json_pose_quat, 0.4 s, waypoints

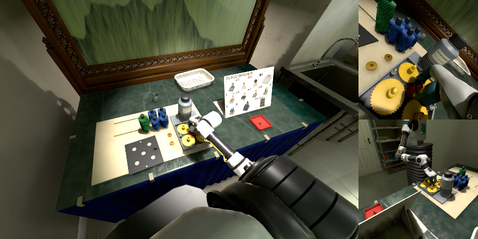R 434 -377 74, 3 1 -100, 100 -4 3, 13, tips 15 32 124, 24 60 125, 6 61 125, -10 43 56, -22 42 51. Base. Head -32 49. Camera 63 -46 745, 55 -34 -76, -52 -85 0
{"arm": {"position": [0.434, -0.377, 0.074], "rotation": [0.004, 0.721, 0.692, 0.014], "gripper": 0.013, "thumb": [0.015, 0.032, 0.124], "index": [0.024, 0.060, 0.125], "middle": [0.006, 0.061, 0.125], "ring": [-0.010, 0.043, 0.056], "little": [-0.022, 0.042, 0.051]}, "base": [0.000, 0.000, 0.000], "head": [-0.550, 0.851]}

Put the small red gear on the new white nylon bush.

{"arm": {"position": [0.434, -0.377, 0.064], "gripper": 0.000, "thumb": [0.015, 0.039, 0.122], "index": [0.022, 0.056, 0.124], "middle": [0.006, 0.058, 0.124], "ring": [-0.010, 0.042, 0.056], "little": [-0.021, 0.041, 0.051]}, "head": [-0.548, 0.850]}
